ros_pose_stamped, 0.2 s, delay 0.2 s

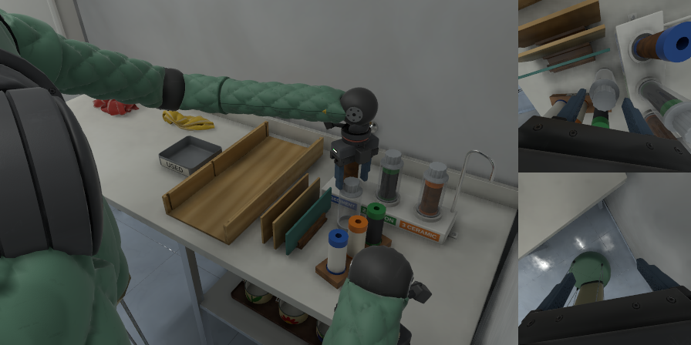R 455 -294 131, 0 0 -100, 0 -100 0, 110. L 775 59 158, 0 0 -100, 98 -19 0, 66. Base. Camera 113 -533 804, 44 69 -58, 82 -57 -6
right_pose: {position: {x: 0.4552, y: -0.2943, z: 0.1311}, orientation: {x: -1.000, y: 0.000, z: 0.001, w: 0.000}}
right_gripper: {position: 0.1100}
left_pose: {position: {x: 0.7750, y: 0.0592, z: 0.1583}, orientation: {x: 0.770, y: 0.638, z: -0.001, w: 0.001}}
left_gripper: {position: 0.0656}
base: {forward: 0.0000, left: 0.0000, turn_left: 0.000}

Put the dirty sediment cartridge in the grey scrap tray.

right_pose: {position: {x: 0.4551, y: -0.2945, z: 0.1311}, orientation: {x: -1.000, y: 0.000, z: 0.001, w: 0.000}}
left_pose: {position: {x: 0.8050, y: 0.0876, z: 0.1960}, orientation: {x: 0.799, y: 0.602, z: -0.001, w: 0.001}}
